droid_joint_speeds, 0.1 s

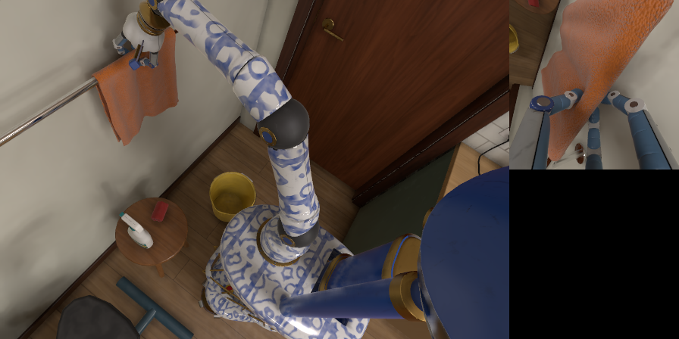R joints 4 23 -5 63 7 63 -9, 671 -57 1253, 53 0 -85, 85 -1 53, 24, tips 0 -27 148, 14 8 147, -14 8 147. Torso joints 547. Camera 154 325 1810, 12 -48 -87, -81 -56 20

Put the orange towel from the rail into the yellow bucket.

[0.00, 0.00, 0.00, 0.00, 0.00, 0.00, 0.00, 0.96, 0.000, 0.000, 0.000, -0.010, -0.006, 0.002, 0.010, -0.006, 0.002, 0.000]
